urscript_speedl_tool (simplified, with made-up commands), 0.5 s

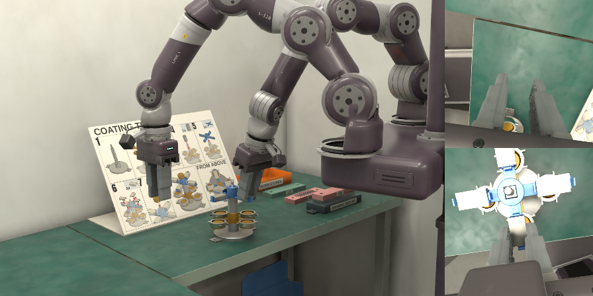R 50 397 1382, -21 95 22, 75 1 66, 19. L -149 361 1273, 1 100 0, -66 1 75, 28. Base. Camera 519, -1 20 98, 100 3 0

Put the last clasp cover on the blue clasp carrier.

right: speedl(in_tool([0.000, 0.000, 0.000, -0.01, -0.01, 0.00]), a=5)
right: rq_move(163)
left: speedl(in_tool([0.000, 0.000, 0.000, 0.00, 0.00, 0.00]), a=5)
left: rq_move(179)
set_base([0.000, 0.000, 0.000])
